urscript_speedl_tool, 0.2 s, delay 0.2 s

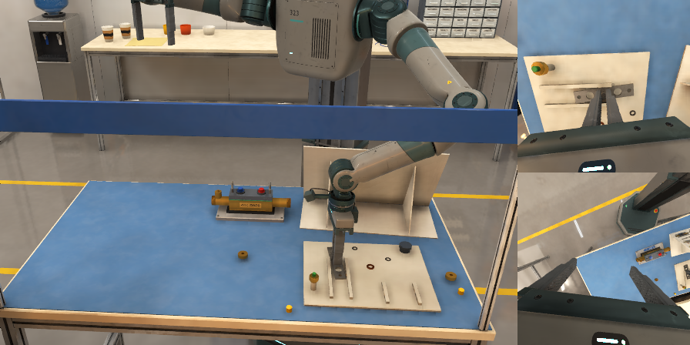R -340 370 1705, 0 100 0, 83 0 -55, 128. L 216 863 1175, 0 100 -1, -4 1 100, 11. Base. Camera 889, 0 45 89, 100 0 0

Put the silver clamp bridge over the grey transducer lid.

speedl(in_tool([0.000, 0.000, 0.000, 0.00, 0.00, 0.00]), a=5) # right
rq_move(0) # right
speedl(in_tool([0.013, 0.012, -0.096, 0.00, -0.01, 0.11]), a=5) # left
rq_move(239) # left
set_base([0.000, 0.000, 0.00])
